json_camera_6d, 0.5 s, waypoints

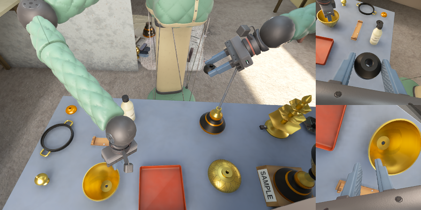R -146 221 648, -19 70 69, -77 33 -55, 24. L 185 -130 607, -78 40 47, -2 -78 63, 47. Base. Camera 792, 0 -62 -78
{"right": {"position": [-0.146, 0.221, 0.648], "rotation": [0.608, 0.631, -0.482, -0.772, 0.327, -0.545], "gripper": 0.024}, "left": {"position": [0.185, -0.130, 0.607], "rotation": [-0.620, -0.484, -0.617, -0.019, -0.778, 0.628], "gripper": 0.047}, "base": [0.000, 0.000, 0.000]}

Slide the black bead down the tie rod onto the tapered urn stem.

{"right": {"position": [-0.146, 0.219, 0.648], "rotation": [0.608, 0.630, -0.483, -0.772, 0.327, -0.546], "gripper": 0.024}, "left": {"position": [0.291, -0.155, 0.614], "rotation": [-0.610, -0.423, -0.671, -0.137, -0.777, 0.614], "gripper": 0.037}, "base": [0.000, 0.000, -0.001]}
